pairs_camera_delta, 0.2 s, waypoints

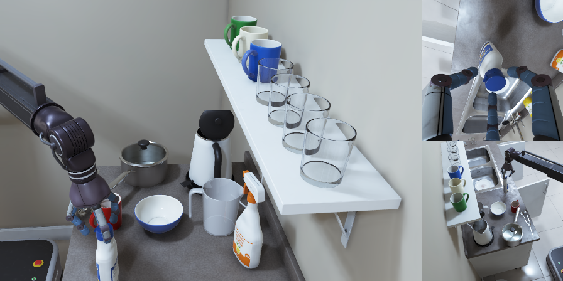R -258 208 986, 12 87 49, 99 -11 -6, 61, tips 0 -38 147, 33 19 147, -33 19 147. Camera 1801, 6 -87 -49

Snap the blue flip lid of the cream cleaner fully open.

position x=+1 y=+0 z=+1 rotation rx=+0.2 ry=+0.0 rz=+0.1 grip=-15 thumb thumb_x=+0 thumb_y=+8 thumb_z=+0 index index_x=-7 index_y=-4 index_z=+0 middle middle_x=+7 middle_y=-4 middle_z=+0
